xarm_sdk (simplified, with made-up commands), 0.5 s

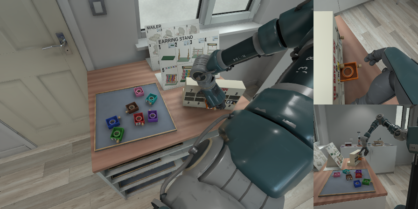R 205 -576 953, 30 -37 -88, -95 -9 -29, 91, tips 15 -7 124, 24 99 125, 6 99 125, -10 40 66, -21 39 59. Base. Head -50 48. Camera 101 -66 1420, 43 -51 -74, -77 -64 0
arm.set_servo_cartesian([205.3, -575.6, 952.5, -161.8, -22.1, -92.0])
arm.set_gripper_position(806)
arm.move_thumb(14.6, -6.6, 124.2)
arm.move_index(23.7, 99.5, 125.5)
arm.move_middle(6.1, 99.4, 125.2)
arm.move_ring(-10.3, 40.2, 66.1)
arm.move_little(-21.0, 39.3, 59.4)
base.move(0.0, 0.0, 0.0)
head.move(-50.0, 47.7)

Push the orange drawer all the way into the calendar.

arm.set_servo_cartesian([206.6, -589.6, 971.4, -151.4, -14.0, -112.2])
arm.set_gripper_position(805)
arm.move_thumb(14.6, -6.5, 124.2)
arm.move_index(23.7, 99.4, 125.5)
arm.move_middle(6.0, 99.3, 125.1)
arm.move_ring(-10.5, 40.3, 66.2)
arm.move_little(-21.5, 39.4, 58.9)
base.move(0.1, -0.2, 0.0)
